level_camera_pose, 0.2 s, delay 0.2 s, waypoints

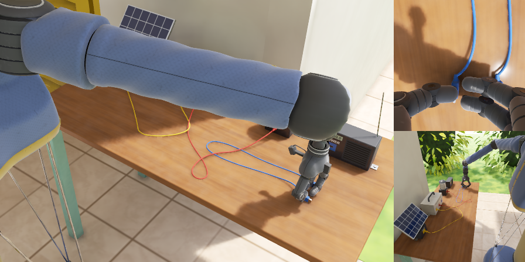R 357 1052 985, -2 100 -2, 67 3 74, 4, tips 0 -14 155, 15 13 158, -15 13 159. Base. Camera 1068, 1 63 78, 100 -2 0
R589763496498600498567503574004t500500500i500500500m500500500 B500500500

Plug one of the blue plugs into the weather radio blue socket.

R587763494497600497567504574011t500495505i500502502m500502502 B500501500
